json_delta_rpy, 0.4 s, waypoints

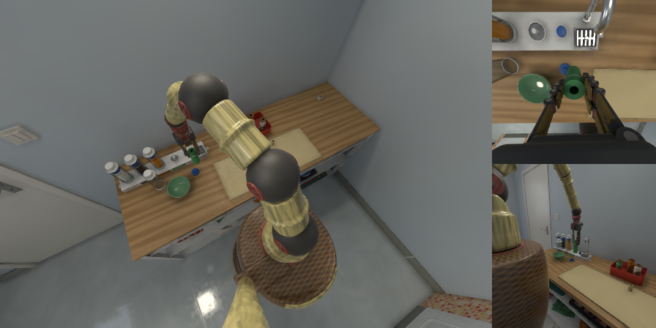R 646 164 195, -1 -1 -100, 4 -100 1, 38. Base. Camera 37 163 1055, 41 -23 -88, -48 -88 0

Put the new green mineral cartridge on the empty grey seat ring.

{"arm": {"position": {"x": 100.6, "y": 98.2, "z": -3.9}, "rotation": {"roll": 0.1, "pitch": -0.7, "yaw": 5.4}, "grip": 0.01}}
